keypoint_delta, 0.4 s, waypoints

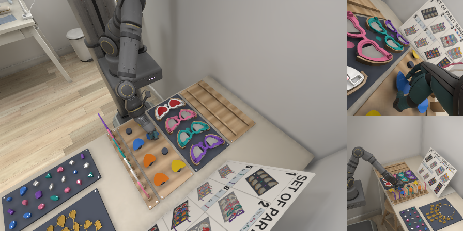R -103 595 320, 0 100 0, 60 0 -80, 22, tips 14 14 91, 14 61 91, 5 37 62. Base. Camera 1434, -1 82 57, 100 2 0

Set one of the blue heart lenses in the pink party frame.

R502491502509499487491499512t500505499i501495499m500500496 B500500500
